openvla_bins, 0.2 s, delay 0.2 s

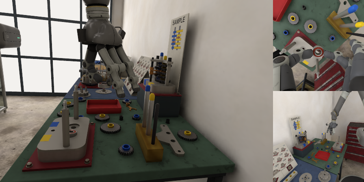R -96 -24 488, 3 95 31, 78 17 -60, 27, tips 0 -27 158, 30 96 176, 0 24 160, -30 96 176. Base. Camera 300, 8 -97 -25

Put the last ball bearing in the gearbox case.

101 142 133 130 99 120 21 128 128 128 128 128 128 128 128 128 128 128 128 128 128 128
